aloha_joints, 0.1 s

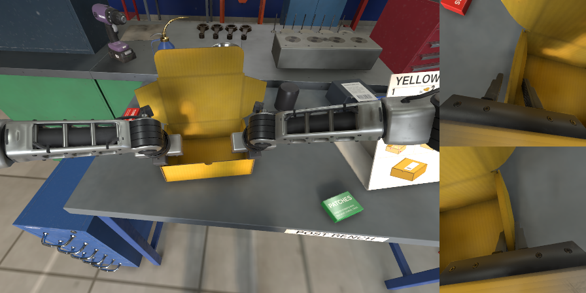R joints 79 26 -109 93 45 -58 81, 520 -81 24, 49 5 -87, 11 -99 0, 9. L joints 71 40 -99 105 38 -69 86, 494 156 36, 50 5 -86, 11 -99 1, 41. Torso joints 477. Base. Head 0 49. Camera 114 0 498, 66 0 -75, 0 -100 0
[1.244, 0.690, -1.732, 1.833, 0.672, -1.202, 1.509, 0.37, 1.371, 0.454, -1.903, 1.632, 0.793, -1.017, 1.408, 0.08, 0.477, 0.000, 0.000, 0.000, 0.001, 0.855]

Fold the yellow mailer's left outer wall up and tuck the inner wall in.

[1.237, 0.685, -1.736, 1.811, 0.674, -1.193, 1.497, 0.37, 1.331, 0.441, -1.923, 1.592, 0.735, -0.985, 1.435, 0.06, 0.476, 0.000, 0.000, 0.000, 0.001, 0.855]
